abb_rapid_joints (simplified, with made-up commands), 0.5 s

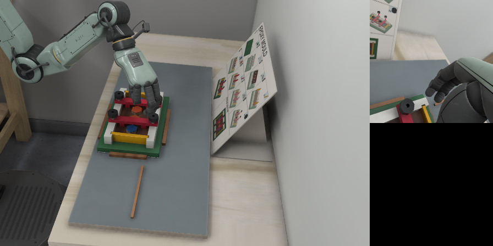R joints 10 19 114 -26 -104 31, 604 -169 156, 0 0 -100, 59 -81 0, 55, tips 19 19 149, 31 93 150, 8 94 150, -13 48 79. Torso joints 696. Base. Camera 681 -1146 892, 4 77 -64, 100 0 7
MoveAbsJ [10.4,19.3,114.2,-25.5,-103.6,30.9], v10, fine, tool0;
g_MoveTo 54.9;
Set_thumb [19.0,19.3,148.9];
Set_index [31.0,93.1,150.4];
Set_middle [7.9,93.5,149.8];
Set_ring [-13.4,48.4,79.5];
Set_torso [695.6];
Set_base [0.0,0.0,0.0];

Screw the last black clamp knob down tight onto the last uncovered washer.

MoveAbsJ [20.2,16.1,121.9,-2.9,-101.5,3.0], v200, fine, tool0;
Set_thumb [19.1,19.5,148.9];
Set_index [31.0,93.3,150.4];
Set_middle [8.7,92.8,150.6];
Set_ring [-13.4,48.4,79.4];
